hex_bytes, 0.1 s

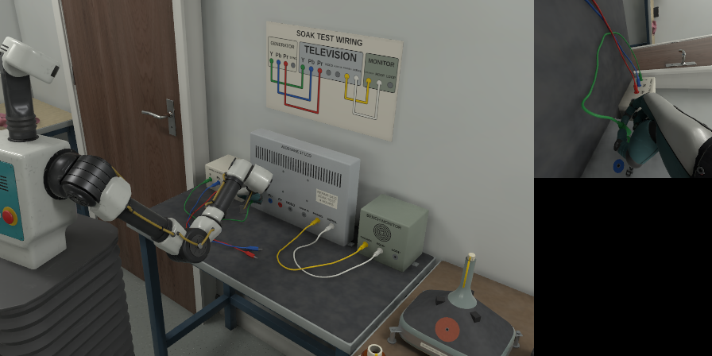R -44 865 1564, 37 77 53, -82 1 57, 0, tips 18 35 105, 20 55 108, 6 46 61, -10 44 55, -22 43 50. Base. Camera 1703, 0 44 90, 100 0 0

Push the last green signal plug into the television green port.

800800800800800800FFF800800800800800800800800800800800800800800800800800800
